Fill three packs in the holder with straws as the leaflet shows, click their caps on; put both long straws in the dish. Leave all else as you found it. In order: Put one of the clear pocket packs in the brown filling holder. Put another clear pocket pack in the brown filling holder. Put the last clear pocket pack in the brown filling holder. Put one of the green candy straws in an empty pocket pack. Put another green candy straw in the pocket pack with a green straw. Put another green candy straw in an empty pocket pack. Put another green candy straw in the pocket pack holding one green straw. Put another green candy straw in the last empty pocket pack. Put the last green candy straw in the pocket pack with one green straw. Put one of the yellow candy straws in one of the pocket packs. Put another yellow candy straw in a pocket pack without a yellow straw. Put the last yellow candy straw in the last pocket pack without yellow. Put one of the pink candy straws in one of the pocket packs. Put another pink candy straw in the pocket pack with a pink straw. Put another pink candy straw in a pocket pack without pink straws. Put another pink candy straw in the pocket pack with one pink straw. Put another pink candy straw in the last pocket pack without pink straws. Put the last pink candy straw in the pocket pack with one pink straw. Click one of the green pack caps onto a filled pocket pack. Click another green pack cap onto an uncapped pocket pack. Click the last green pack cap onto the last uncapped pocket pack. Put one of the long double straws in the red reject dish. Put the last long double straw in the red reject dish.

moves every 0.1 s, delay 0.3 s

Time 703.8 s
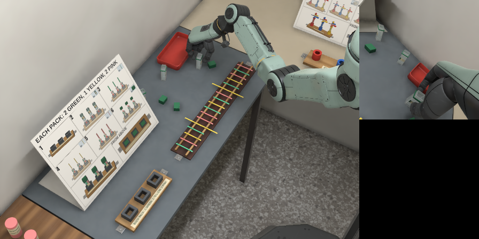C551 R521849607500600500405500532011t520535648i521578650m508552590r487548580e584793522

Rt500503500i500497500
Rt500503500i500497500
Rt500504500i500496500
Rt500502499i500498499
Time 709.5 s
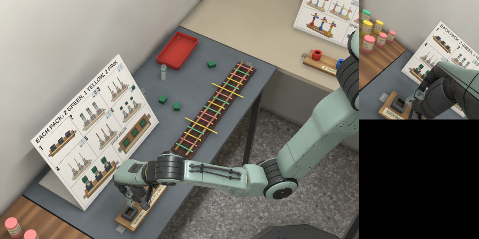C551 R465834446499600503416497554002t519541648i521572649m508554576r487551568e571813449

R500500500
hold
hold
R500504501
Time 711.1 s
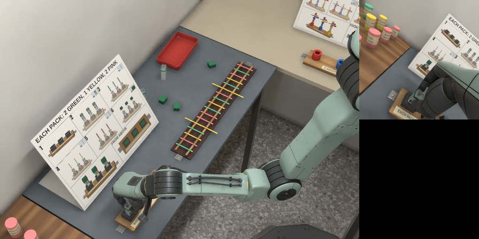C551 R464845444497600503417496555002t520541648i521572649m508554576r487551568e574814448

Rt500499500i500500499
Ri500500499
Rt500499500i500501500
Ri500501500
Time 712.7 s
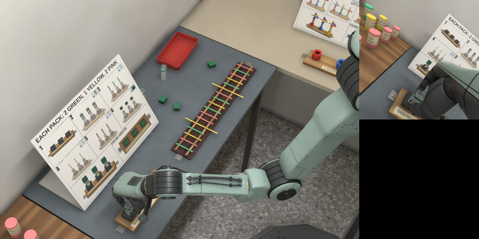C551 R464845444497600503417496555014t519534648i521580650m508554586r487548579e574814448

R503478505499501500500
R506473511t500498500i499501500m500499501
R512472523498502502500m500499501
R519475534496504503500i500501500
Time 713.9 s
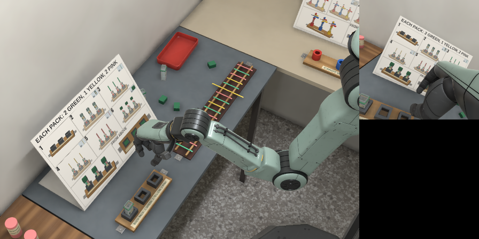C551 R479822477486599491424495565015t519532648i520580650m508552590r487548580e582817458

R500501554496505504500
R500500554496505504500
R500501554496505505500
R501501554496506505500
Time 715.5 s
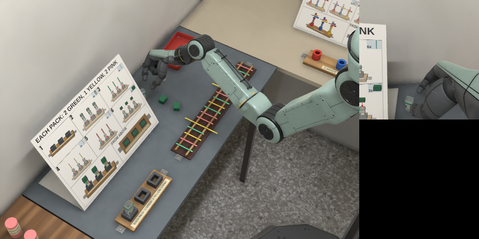C551 R475836565459587473446501584015t519532648i520580650m508552590r487548580e576807494

hold
R499501500
hold
R499500499
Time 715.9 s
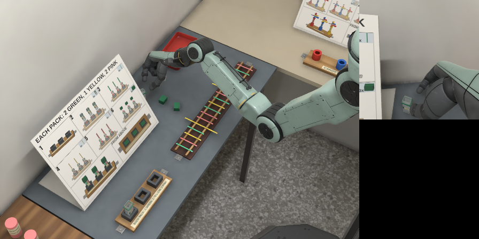C551 R475838566458587474447500585015t519532648i520580650m508552590r487548580e576807495

R495499495
R490500492
R487505492500499500500
R487511492
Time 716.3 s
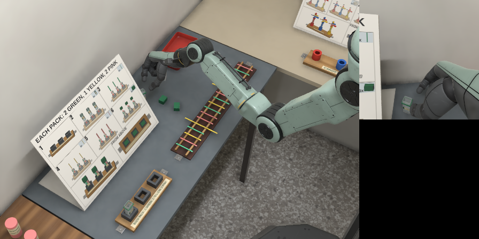C551 R474838565458587474448500585015t519532648i520580650m508552590r487548580e575807495

R492516496
R498519499
R500518500
R500514500
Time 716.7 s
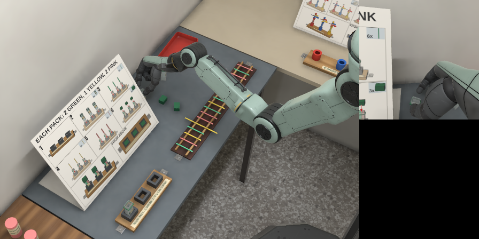C551 R469842562458587473447500585015t519532648i520580650m508552590r487548580e573807494

R501508500
hold
R500500499
Rt500501500i500498500
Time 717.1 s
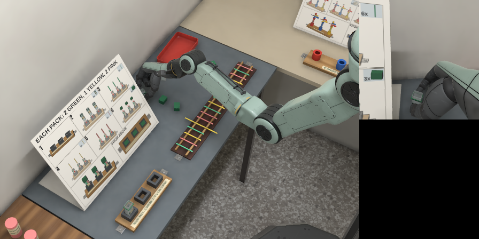C551 R469849562458587473447500585015t519532648i520580650m508552590r487548580e574807493

R500500500t500505500i500494500
hold
Rt500504500i500494500
Rt500503500i501494500
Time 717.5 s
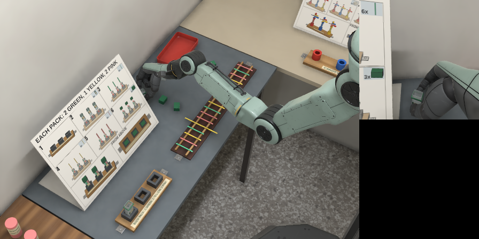C551 R469849562458587473447500585014t519532648i521579650m508552590r487548580e574807493

Rt500503500i501494500
Rt500504500i501494500
Rt500501500i500497499
Rt501505498i501494497m500500498r500500498
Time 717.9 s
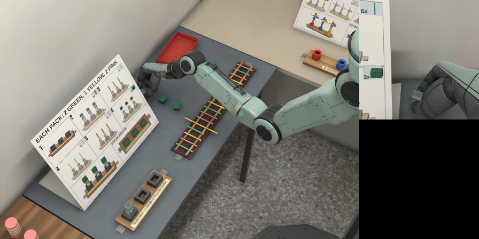C551 R469849562458587473447500585005t519538649i521571651m508552590r487548580e574807493

Rt501509497i501491496m500499496r500500496
Rt501510497i501491497
Rm500500496r500500496
Rm500500496r500500497
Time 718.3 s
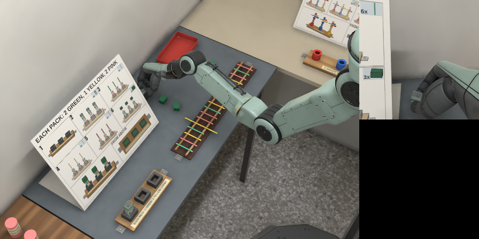C551 R469849562458587473447500585004t519538648i522569650m508552588r487548578e574807493

Rm500500496r500500497
Rm500500496r500501497
R500499500
R500496500m500500496r500501497
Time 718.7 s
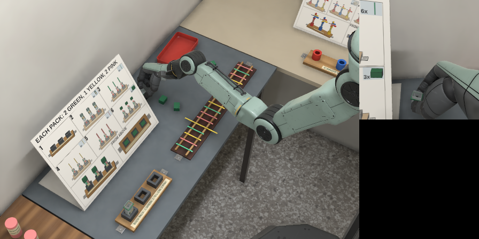C551 R469849562458587473447500585003t519539648i521569650m508552583r487548573e574807493

R500491500
R500484500m500501497r500501498
R500479500
R500483500m500502498r500502498
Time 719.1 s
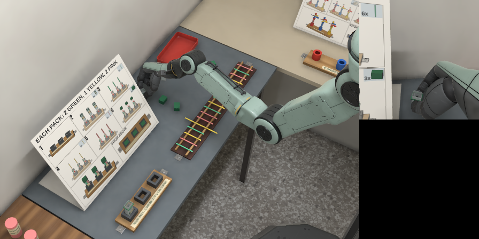C551 R469848562458587473447500585003t519539648i521569650m508552579r487550570e574807493

R500488500
hold
hold
R500500500
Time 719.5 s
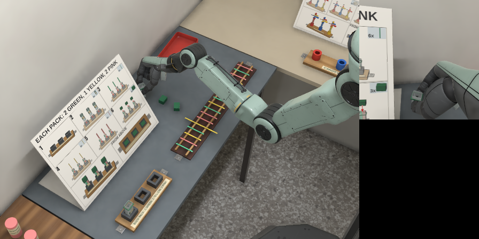C551 R469841562458587474447500585004t519539648i521569650m508554576r487551568e573807494

hold
R500498500
R500493500
R500486500500499500500
R499473500500498500500
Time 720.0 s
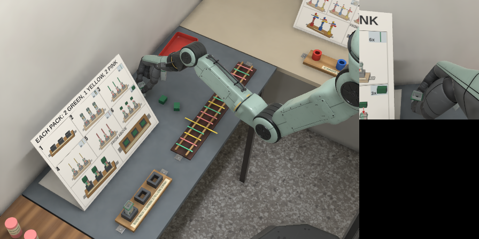C551 R469839562458587473447500585004t519539648i521569650m508554575r487552567e573807494

R499461500500497500500
R500453499500497500500
R502450497500496500500
R504452487500495500500
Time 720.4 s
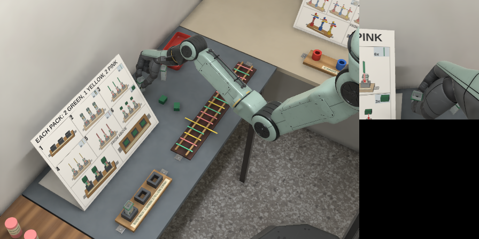C551 R469830562458587473445500584004t519539648i521569650m508554575r487552567e572806495

R507459476499495500500
R511472463499495500500
R515485454500495500500
R516494451500496500500
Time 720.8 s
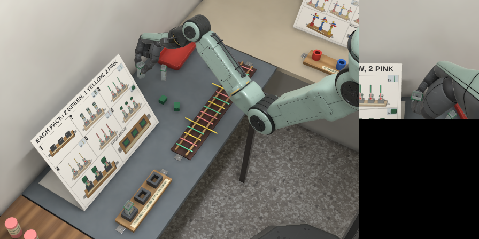C551 R470810558459587471441499580004t519539648i521569650m508554575r487552567e569802499

R515498450499496500500
R516501450499496499500
R516502449499496499500
R516501449499495500500
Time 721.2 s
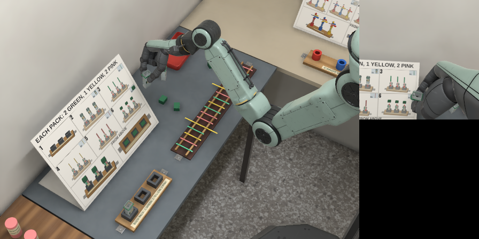C551 R477803538460587470436498577004t519539648i521569650m508554575r487552567e573807491

R516501449499495500500
R516501450499496499500
R516501450499496499500
R516501449499496500500
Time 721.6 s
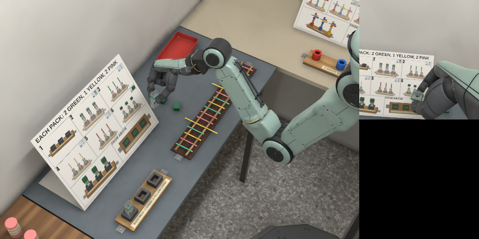C551 R484803516462587467432498573004t519539648i521569650m508554575r487552567e580814480

R516501449499495500500
R516502449499495500500
R513504450499496499500
R504512452499495499500
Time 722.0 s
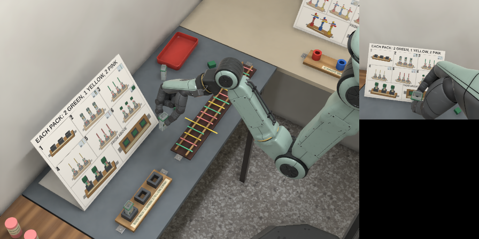C551 R491803494464587466428498570004t519539648i521569650m508554575r487552567e588818469

R494521456500495500500t502509498
R482530466500495500500
R473535477499495500500
R468538485499496500500
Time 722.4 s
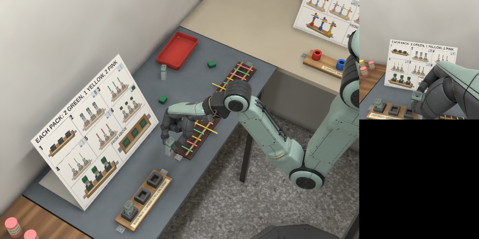C551 R495807473467587463424498565004t519539648i521569650m508554575r487552567e597820461

R466539489500496501500
R468536491500497501500
R473532492500498501500
R484525495500499501500
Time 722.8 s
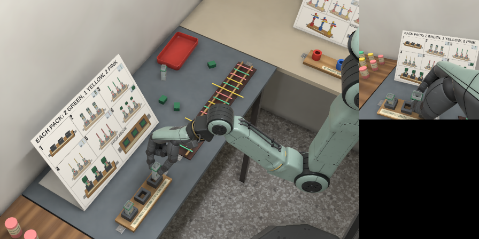C551 R483823463470587461420499560004t520539648i521570650m508554575r487552567e599821459

R493517499
R498509500500500501500
R500502501
hold
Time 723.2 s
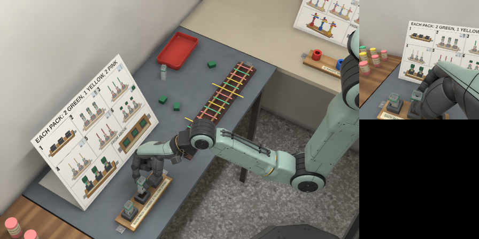C551 R473835460471587460418499557004t520539648i521570650m508554575r487552567e596820459

R500500501
hold
R500503501499500499500
R500506501498499499500
R500509501499498499500
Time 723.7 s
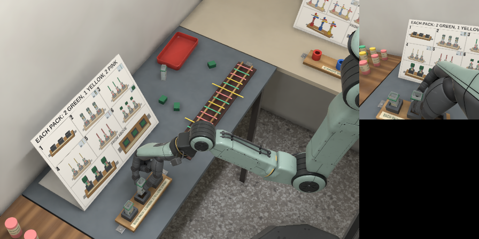C551 R473837460470587460418498557004t520539648i521570650m508554575r487552567e597820458

R500511501499499499500
R500512500
R500512500
R500511500
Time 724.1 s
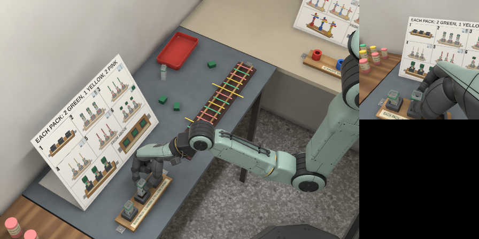C551 R473839460472587458417500556004t520539648i521570650m508554575r487552567e597820459

R500509500
R500506500
hold
hold
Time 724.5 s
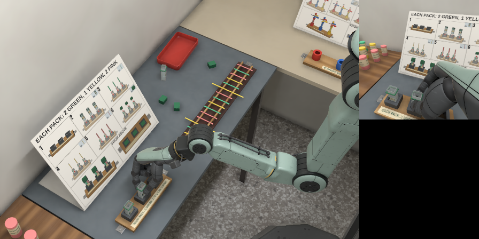C551 R473844460473586458417501555004t520539648i521570650m508554575r487552567e598821459

hold
Rt501505499i501496499
Rt501500500i500499500
Rt500499500i500501500
hold
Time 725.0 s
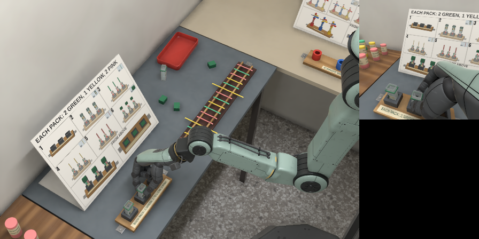C551 R473846460473586458417501556004t520539648i521570650m508554575r487552567e598821459

Rt500499500i500501500
Rt500499500i500501500
Rt500495500i499505500m500500501r500500501
Rt500495500i499507500m500500502r500498506
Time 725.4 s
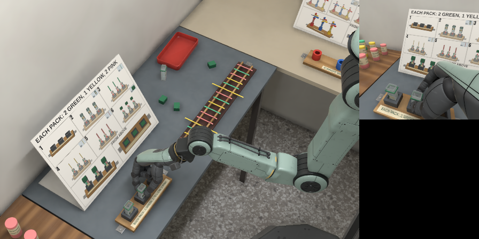C551 R473846460473586458417501556007t520537648i521571650m508554575r487552567e598821459

Rm500498508
Rt500499500m500498510r500499506
Rt500501500m500500506r500499506
Rm500501504r500499506
